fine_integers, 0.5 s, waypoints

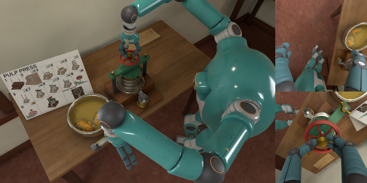R 533 -104 333, -1 1 -100, 100 -2 -1, 21, tips 0 -18 145, 12 20 147, -12 20 146. L 497 405 392, 0 0 -100, 71 -70 0, 126, tips 0 88 137, 12 -87 139, -12 -87 139. Base. Camera 404 642 1104, 6 -56 -83, -99 -14 2
53321,-10425,33300,-22351,-21900,-26,2125,0,-1803,14532,1152,2024,14658,-1152,2040,14618,49730,40518,39181,-28976,-12134,-41,12610,0,8799,13719,1151,-8680,13909,-1151,-8669,13856,0,0,0

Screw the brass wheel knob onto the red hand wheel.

53589,-9934,33297,-30617,-6354,-29,620,0,-499,14025,1151,1108,14352,-1151,1340,14418,49782,40528,39142,-28978,-12131,-33,12610,0,8740,13793,1151,-8627,13944,-1152,-8606,13828,9,8,-2
